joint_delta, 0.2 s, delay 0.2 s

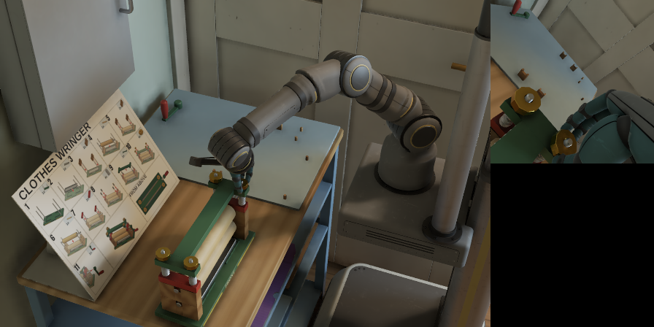R joints -37 40 26 67 -37 109 148, 375 290 186, 0 -1 -100, 6 -100 1, 23, tips 9 19 104, 18 55 106, 4 55 105. Torso joints 430. Base. Camera -83 1377 1249, 29 -70 -65, -93 -37 -1

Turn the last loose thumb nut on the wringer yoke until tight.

R509470505498493517448508t501495500i500506500m500505500 B500500500
